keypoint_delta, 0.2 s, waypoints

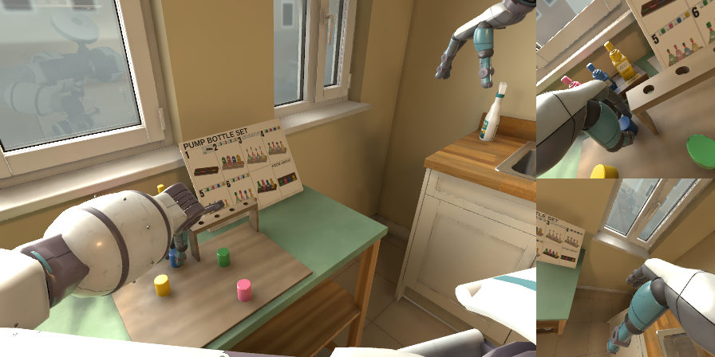R 499 136 814, 0 100 0, -24 0 97, 119, tips 21 -14 152, 30 130 154, 6 130 155. L -263 563 638, -3 100 2, 69 4 -72, 23, tips 22 -35 153, 34 -80 154, 8 -78 154. Base. Camera 1455, -1 46 89, 100 2 0

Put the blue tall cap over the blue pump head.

R500499499500500501500499501t500500500 L500499500490500511511501490t503472491i498514496m499513495 B500500500
